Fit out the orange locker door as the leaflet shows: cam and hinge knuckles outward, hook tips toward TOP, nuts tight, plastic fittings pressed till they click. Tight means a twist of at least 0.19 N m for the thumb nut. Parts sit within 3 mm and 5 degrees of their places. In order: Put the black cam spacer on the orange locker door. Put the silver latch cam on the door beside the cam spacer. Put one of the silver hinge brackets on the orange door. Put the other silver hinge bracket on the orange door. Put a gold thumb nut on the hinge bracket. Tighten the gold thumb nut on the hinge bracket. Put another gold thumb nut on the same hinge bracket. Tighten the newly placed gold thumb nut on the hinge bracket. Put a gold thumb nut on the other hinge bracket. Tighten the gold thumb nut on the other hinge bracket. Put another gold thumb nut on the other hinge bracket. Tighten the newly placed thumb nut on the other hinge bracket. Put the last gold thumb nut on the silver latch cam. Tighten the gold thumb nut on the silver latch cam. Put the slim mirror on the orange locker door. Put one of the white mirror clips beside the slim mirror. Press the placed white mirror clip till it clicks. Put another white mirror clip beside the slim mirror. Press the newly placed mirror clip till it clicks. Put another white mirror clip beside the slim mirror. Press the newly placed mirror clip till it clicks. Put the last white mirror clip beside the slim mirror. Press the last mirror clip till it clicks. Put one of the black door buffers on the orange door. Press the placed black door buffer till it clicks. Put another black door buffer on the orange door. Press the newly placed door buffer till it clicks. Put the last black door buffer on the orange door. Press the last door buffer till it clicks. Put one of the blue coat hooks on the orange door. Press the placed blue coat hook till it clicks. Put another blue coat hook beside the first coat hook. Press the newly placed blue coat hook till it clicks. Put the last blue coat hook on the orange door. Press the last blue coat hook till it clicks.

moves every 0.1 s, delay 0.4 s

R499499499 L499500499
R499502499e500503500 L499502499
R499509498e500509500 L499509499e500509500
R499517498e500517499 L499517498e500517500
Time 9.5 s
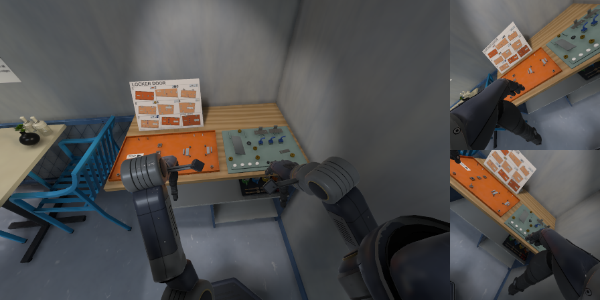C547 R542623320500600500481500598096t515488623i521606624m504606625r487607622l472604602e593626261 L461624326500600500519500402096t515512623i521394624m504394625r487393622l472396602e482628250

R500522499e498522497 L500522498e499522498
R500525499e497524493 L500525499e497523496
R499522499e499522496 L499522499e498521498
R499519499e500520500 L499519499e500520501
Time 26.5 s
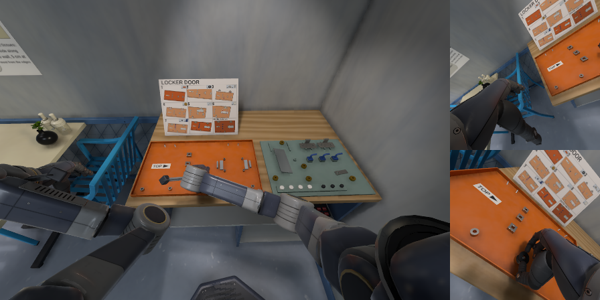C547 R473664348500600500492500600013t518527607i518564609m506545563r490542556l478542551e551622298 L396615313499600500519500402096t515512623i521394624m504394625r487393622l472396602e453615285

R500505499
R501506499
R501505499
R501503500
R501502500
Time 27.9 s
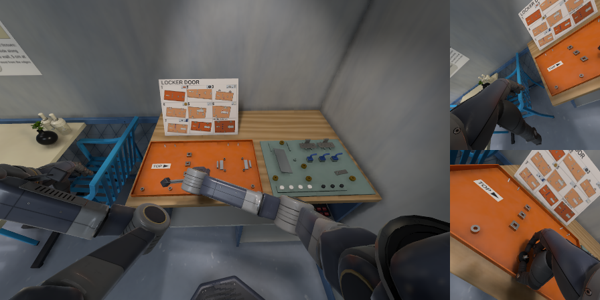C547 R473667348500600500492500600013t518527607i518564609m506545563r490542556l478542551e551623297 L396615313499600500519500402096t515512623i521394624m504394625r487393622l472396602e453615285

Rt500499500i500499500
Rt500498500i500502500
Rt500497500i500503500
Rt499495500i499507500m500500501r500500501l500500501
Rt498488502i498513499m500499505r500500503
Rt497485509i498519511m500500506r500499503l501498505
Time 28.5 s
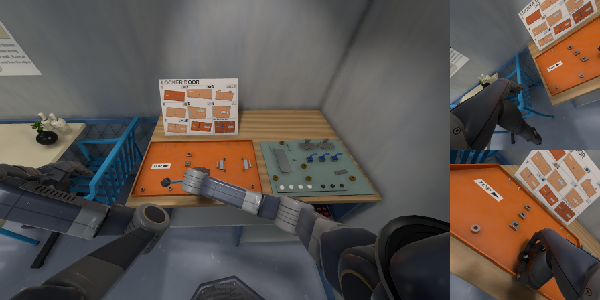C547 R473668348500600500492500600013t517527607i518564609m506545563r490542556l478542551e551623297 L396615313499600500519500402096t515512623i521394624m504394625r487393622l472396602e453615285

Rt499485515i499515515m500500506r500498507l500499504
Rt502486514m500500506r500499505
Rt501486508i500504505l500500502
Rt499488503m500500503r500500502
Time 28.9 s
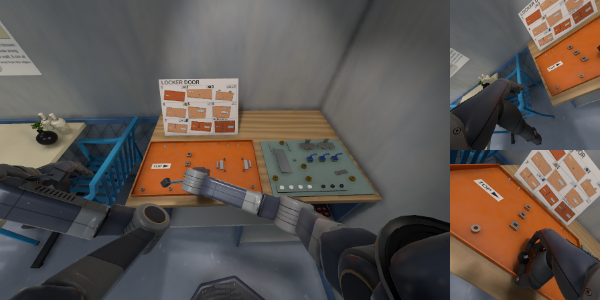C547 R473667348500600500492500600027t516517609i516575609m506544566r490542558l478541552e551623297 L396615313499600500519500402096t515512623i521394624m504394625r487393622l472396602e453615285

Rt498487500r500500502l500500502
R501502494t498486498r500500502
R501496494t499484497
R505486495t499483497l501499501e505498503
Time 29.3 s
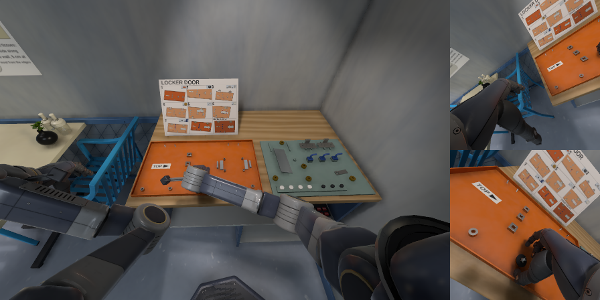C547 R473666349500600500492500600038t517514624i515589624m506544573r490541564l478540557e550622297 L396615313499600500519500402096t515512623i521394624m504394625r487393622l472396602e453615285

R513476496t499483498e511497504
R528471498
R545469503500501500500t499501501l500500501
R559475505499503500500t500506502
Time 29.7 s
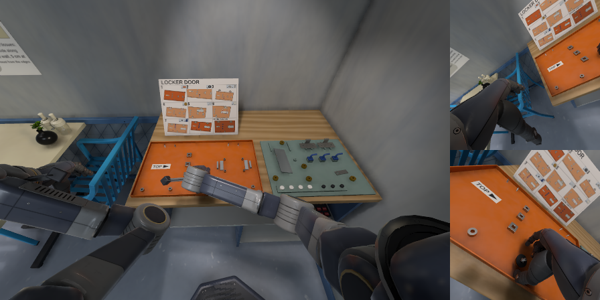C547 R474665348500600499492501600042t516511623i515590624m506544574r490541566l478540558e551622297 L396615313499600500519500402096t515512623i521394624m504394625r487393622l472396602e453615285

R568485505499504500500t500507501e539509476
R572493504498505500500e538509470
R573497504498506499500t500502500e532509466
R573499504498507499500e526508465
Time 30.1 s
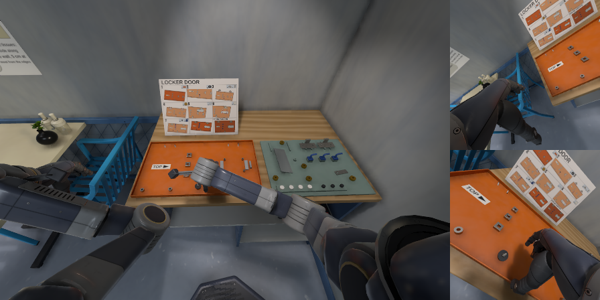C547 R485654349500600500493500600055t515497622i515590624m506544574r490541566l479539559e559623296 L396615313500600500519500402096t515512623i521394624m504394625r487393622l472396602e453614286

R573500504498507500500e522506467
R574500505498506500500e519503470
R574500505498506499500e516500475
R574500504498507499500e516498480
